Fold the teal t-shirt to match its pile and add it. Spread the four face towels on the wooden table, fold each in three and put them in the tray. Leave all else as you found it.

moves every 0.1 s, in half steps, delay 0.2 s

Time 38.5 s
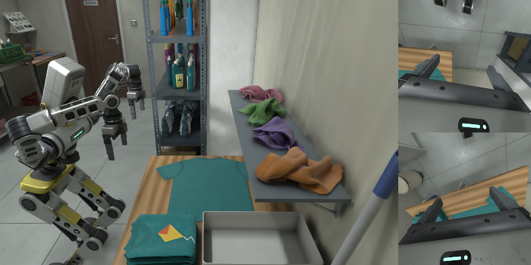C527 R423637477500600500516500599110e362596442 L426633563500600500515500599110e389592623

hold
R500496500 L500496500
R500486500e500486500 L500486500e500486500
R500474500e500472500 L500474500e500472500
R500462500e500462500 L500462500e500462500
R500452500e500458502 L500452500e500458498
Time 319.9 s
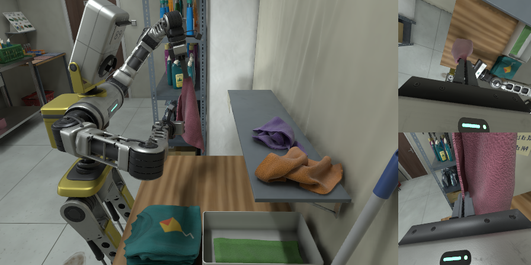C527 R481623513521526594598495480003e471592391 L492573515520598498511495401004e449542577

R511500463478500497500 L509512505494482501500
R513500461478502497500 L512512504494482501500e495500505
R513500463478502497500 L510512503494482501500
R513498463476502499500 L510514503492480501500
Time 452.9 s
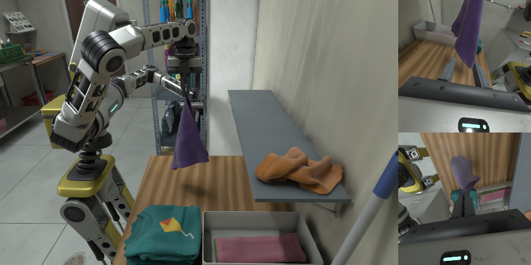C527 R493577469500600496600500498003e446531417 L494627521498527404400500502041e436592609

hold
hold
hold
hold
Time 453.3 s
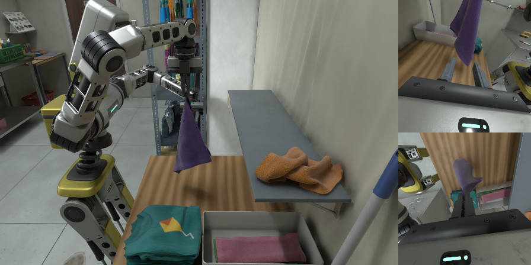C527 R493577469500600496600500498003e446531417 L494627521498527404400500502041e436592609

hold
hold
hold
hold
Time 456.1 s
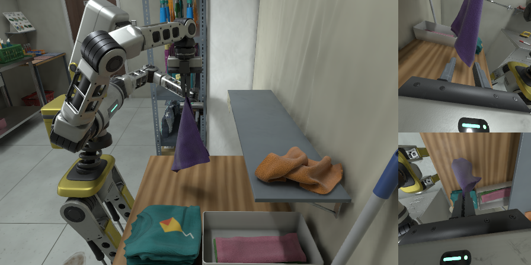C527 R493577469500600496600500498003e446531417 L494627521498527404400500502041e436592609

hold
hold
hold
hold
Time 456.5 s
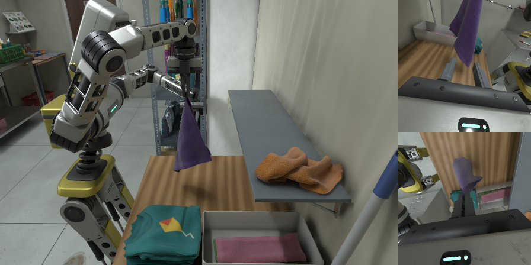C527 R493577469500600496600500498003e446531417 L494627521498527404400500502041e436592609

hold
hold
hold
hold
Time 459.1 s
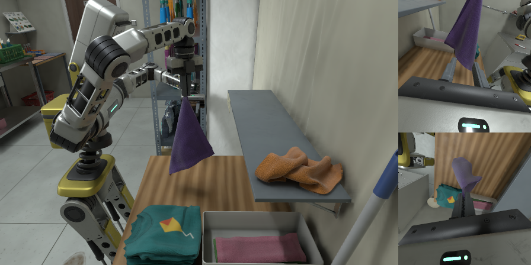C527 R493577469501600497588500548003e450534414 L495615518496526403400500505038e437588609

R500500502502472500500 L501480492498502500500
R500500500500474500500 L501480492
R500498500500474500500 L501480492498502500497
R500498500500472500500e502502498 L499482492500502500497
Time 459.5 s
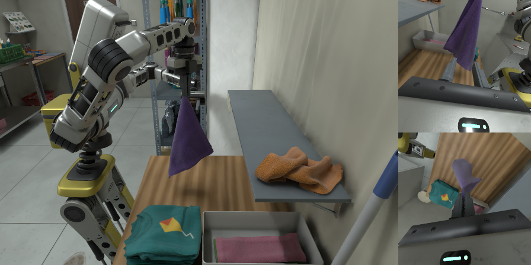C527 R493577469502600498575500566003e451535412 L495610517494525403400500506038e438587608

R500500500500472500500 L501482490
R498500500500474500500 L501482490498500500500
R500500500500474502500 L499482490
R500498500500472502500 L499484490
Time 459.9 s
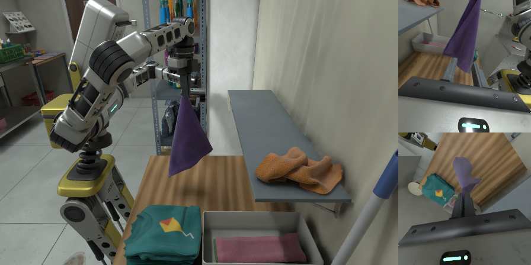C527 R493576469502600499560500580003e452536412 L496606515493525403400500507035e439586607

R500498500500472500500 L499484490500502500500
R500500500500472500500 L499484490
R500500500500472500500 L499482490498502502500
R500498500500474500500 L500482488
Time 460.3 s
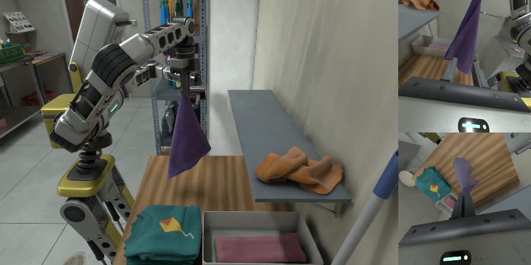C527 R493576469502600499543500590003e454538411 L495603512493524403400500508035e440585607

R500500500500474502500e502502500 L500484486498500500497
R500500500500472502500 L498484486498500500497
R500498502500472500500 L498484486498502500500
R500498500500472500500 L500484484e509484493
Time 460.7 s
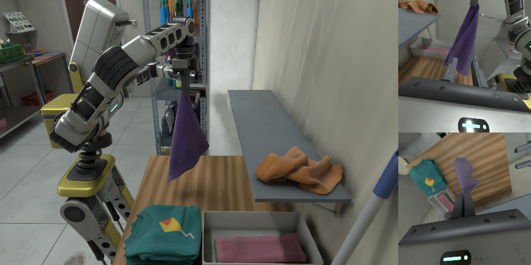C527 R493576469501600499524501597003e455539410 L495599510492523403400500508032e442584606

R500500500500474500500 L500486484e509486493
R500500500500474500500 L498486484
R500498500500472502500 L496486483498502500500
R500500500500472502500 L498486484
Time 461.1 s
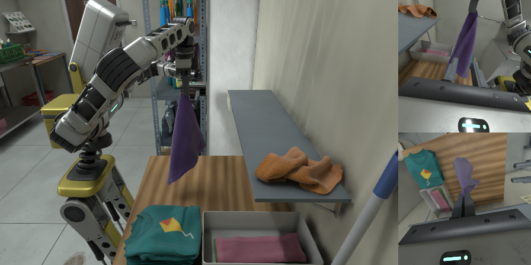C527 R493576469501600499503501600003e456540410 L495596506491522403400500509032e444582605

R500500500500474500500 L498486482
R500500500500476500500 L498486484
R500498500500478500500 L498488486
R500498500500482500500 L500492488498500500500
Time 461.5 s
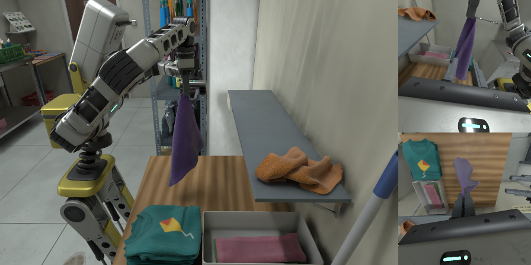C527 R493576469501600500482501598003e458542410 L495593503490521403401500510032e446581603

R500500500500486500500 L499494492
L499498496
R500500500
hold
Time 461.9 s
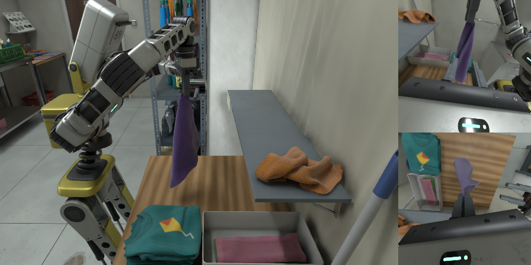C527 R493576469501600500470501595003e459543410 L494591500490521403401500510032e447580603

hold
hold
hold
hold
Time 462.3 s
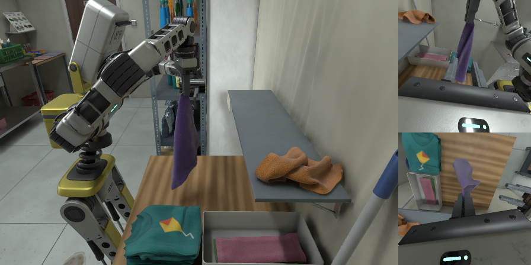C527 R493576469501600500468501595003e459543410 L494591500490521403401500510032e447580603

hold
hold
hold
hold
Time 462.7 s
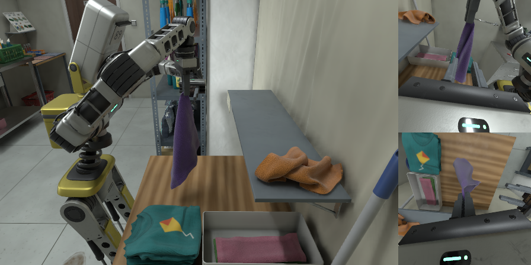C527 R493576469501600500468501595003e459543410 L494591500490521403401500510032e447580603

hold
hold
hold
hold
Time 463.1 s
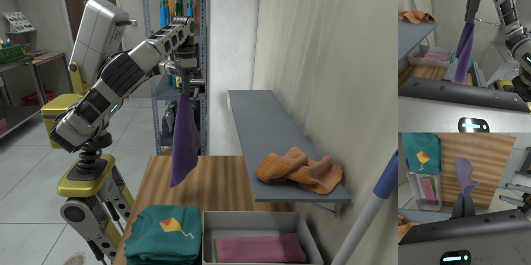C527 R493576469501600500468501595003e459543410 L494591500490521403401500510032e447580603

hold
L499498492500502500497
L498498482
L497500473
L496500467
L495500461
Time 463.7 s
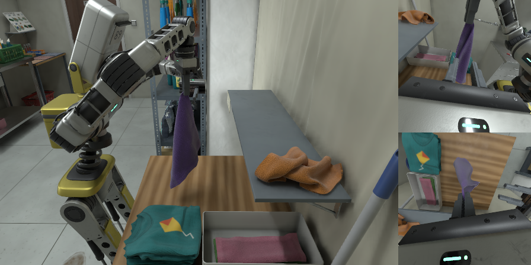C527 R493576469501600500468501595003e459543410 L494590499489521403401500511029e448580602

L496500457
L496500457e520488483
L496500457500498500497e523486477
L496500457e523488477
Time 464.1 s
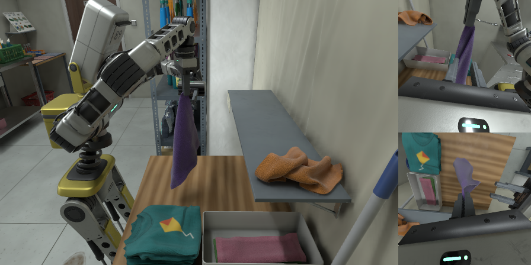C527 R493576469501600500468501595003e459543410 L493590490489521403401500511029e453579598

L496500457
L496500457
L496502457
L495502461
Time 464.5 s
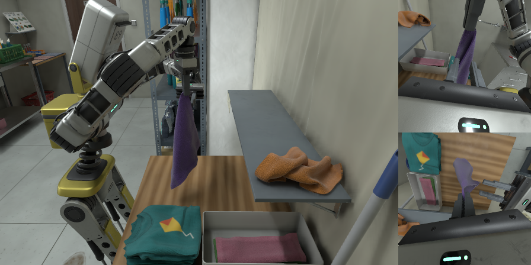C527 R493576469501600500468501595003e459543410 L492590482490521403401500511026e457576594

L496502465
L497502473
L499502480500500500497
L501508490
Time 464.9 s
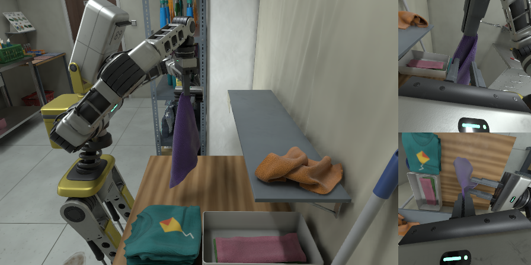C527 R493576469501600500468501595003e459543410 L491591472490521403401500511026e462575589

L504516501500500500493
L509526507
L511532509500500500497
L511528508
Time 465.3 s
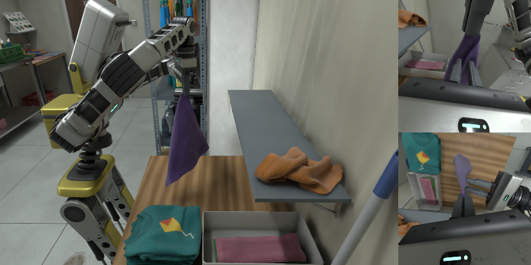C527 R493576469501600500468501595003e459543410 L491593469490521403401500511016e464576587

L507520505
L504510503
hold
hold
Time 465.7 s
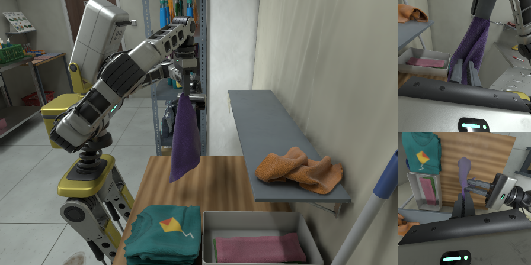C527 R493576469501600500468501595003e459543410 L494598471490521403401500511013e465580587

hold
hold
hold
hold
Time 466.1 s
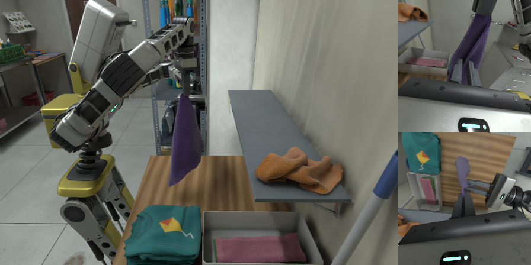C527 R493576469501600500468501595003e459543410 L494599471490521403401500511013e465580587

hold
hold
hold
hold
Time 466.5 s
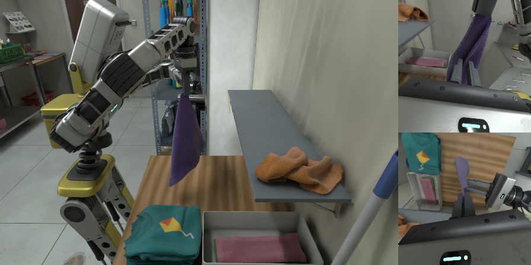C527 R493576469501600500468501595003e459543410 L494599471490521403401500511013e465580587

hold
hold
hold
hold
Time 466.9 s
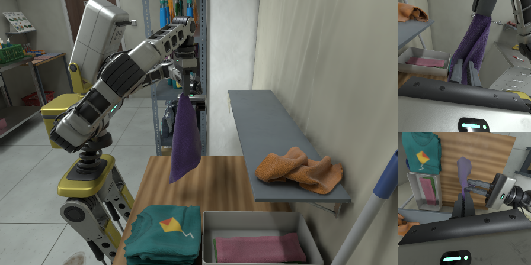C527 R493576469501600500468501595003e459543410 L494599471490521403401500511013e465580587

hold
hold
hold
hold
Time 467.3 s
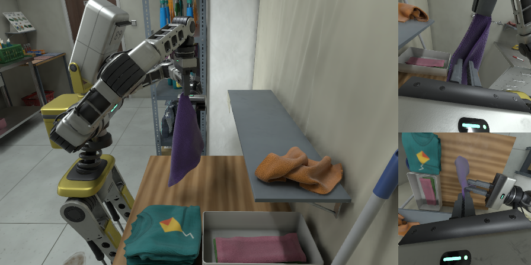C527 R493576469501600500468501595003e459543410 L494599471490521403401500511013e465580587

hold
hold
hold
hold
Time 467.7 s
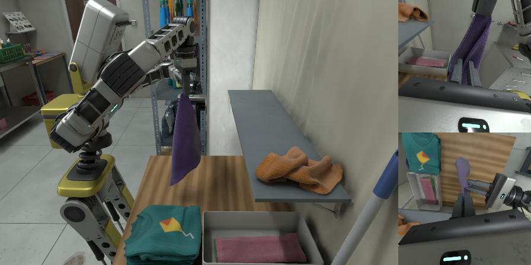C527 R493576469501600500468501595003e459543410 L494599471490521403401500511013e465580587

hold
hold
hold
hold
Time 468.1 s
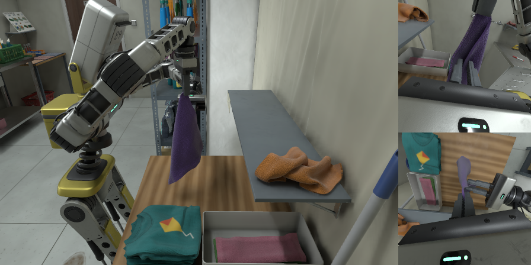C527 R493576469501600500468501595003e459543410 L494599471490521403401500511013e465580587

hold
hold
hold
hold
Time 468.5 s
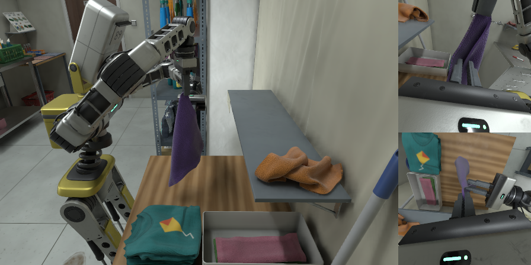C527 R493576469501600500468501595003e459543410 L494599471490521403401500511013e465580587

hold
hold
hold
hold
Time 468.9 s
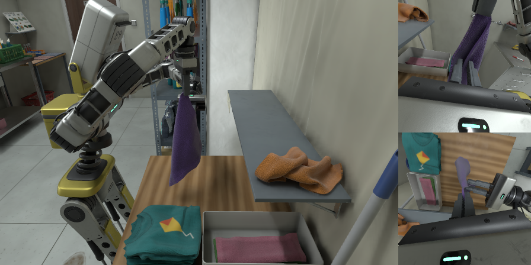C527 R493576469501600500468501595003e459543410 L494599471490521403401500511013e465580587

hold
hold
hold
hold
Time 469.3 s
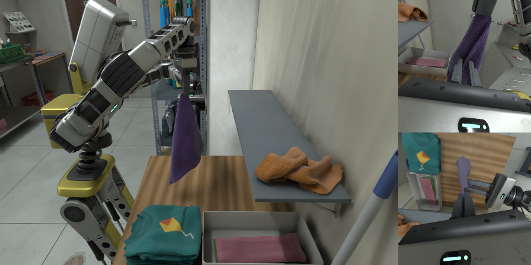C527 R493576469501600500468501595003e459543410 L494599471490521403401500511013e465580587

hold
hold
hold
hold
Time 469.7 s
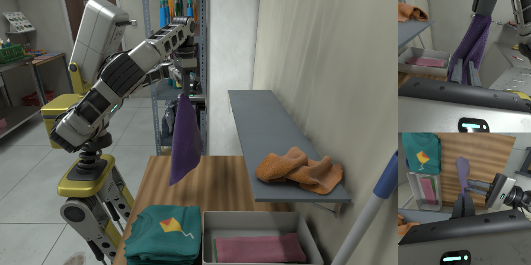C527 R493576469501600500468501595003e459543410 L494599471490521403401500511013e465580587

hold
L500506502
L501512504500502500500
L503518506e502508498
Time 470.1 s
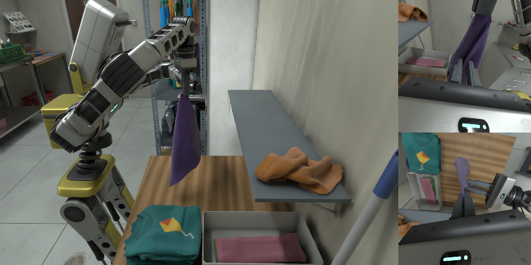C527 R493576469501600500468501595003e459543410 L494599471490521403401500511013e465580587

L505522507498502502500e502512500
L507528509498502502500
L507530509498502500500
L507530511498502500500
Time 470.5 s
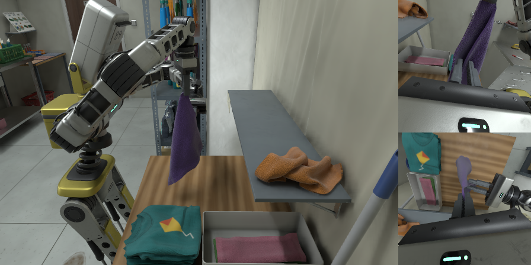C527 R493576469501600500468501595003e459543410 L494602472488520403401500512013e465582588

L505528511498504500500
L507528511500504500500
L507530511500504500500
L505532511498504500500
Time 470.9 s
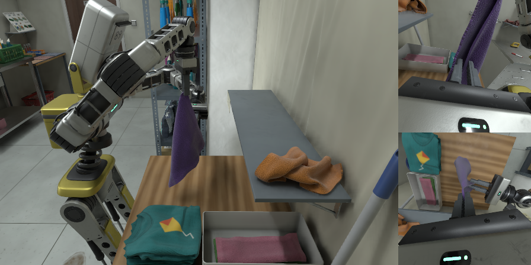C527 R493576469501600500468501595003e459543410 L496609475486519403401500514013e465587588

L504530513498504500500
L504526513500504500500
L505522511500504500500
L503520508
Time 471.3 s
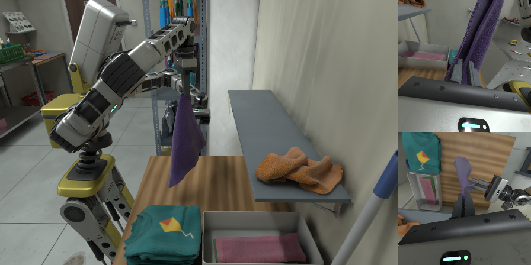C527 R493576469501600500468501595003e459543410 L497616477483518403402500518013e465592588

L501514506
L501508504
L502502500500502500500
hold
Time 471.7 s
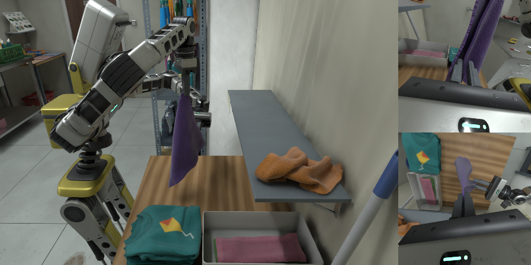C527 R493576469501600500468501595003e459543410 L497620479481518403402500519013e465595588

hold
hold
hold
hold
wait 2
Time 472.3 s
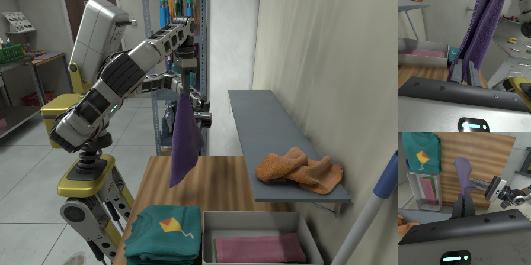C527 R493576469501600500468501595003e459543410 L498620479481518403402500520013e466595588

hold
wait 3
L500504502
L498508502
L498514502
